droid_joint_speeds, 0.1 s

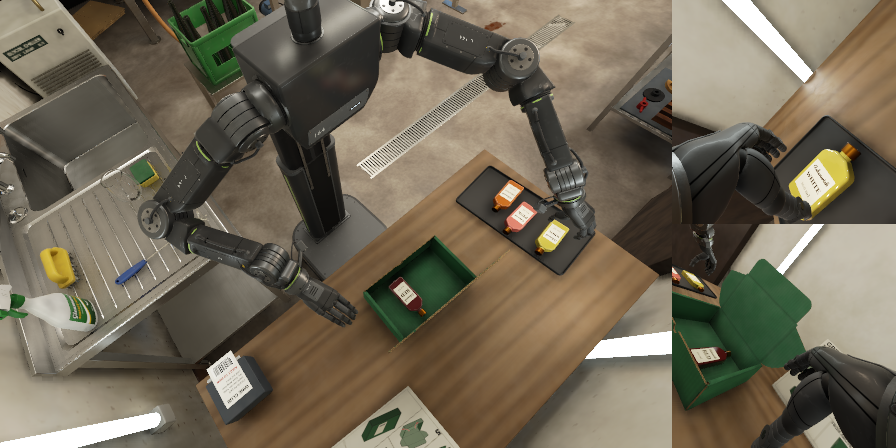R joints -29 57 9 131 38 -37 18, 424 -291 172, 32 10 -94, 89 29 34, 81, tips 13 -11 103, 18 89 104, 4 90 105, -11 90 102, -24 88 86. L joints 76 36 -108 55 59 -35 47, 677 330 85, -1 14 -99, -100 -8 0, 64, tips 12 -1 105, 18 -77 105, 3 -78 106, -11 -78 102, -23 -79 90. Torso joints 860. Base. Camera 584 -332 945, -38 21 -90, 65 75 -10

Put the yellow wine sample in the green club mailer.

[0.00, 0.00, 0.00, 0.00, 0.00, 0.00, 0.00, 0.00, 0.000, 0.000, 0.000, 0.000, 0.000, 0.000, 0.000, 0.000, 0.000, 0.000, 0.000, 0.000, 0.000, 0.000, 0.000, -0.32, -0.29, 0.02, -0.51, 0.00, 0.27, -0.04, 0.16, 0.000, 0.000, 0.000, 0.000, 0.000, 0.000, 0.000, 0.000, 0.000, 0.000, 0.000, 0.000, 0.000, 0.000, 0.000, -0.001, 0.000, 0.000, 0.00]
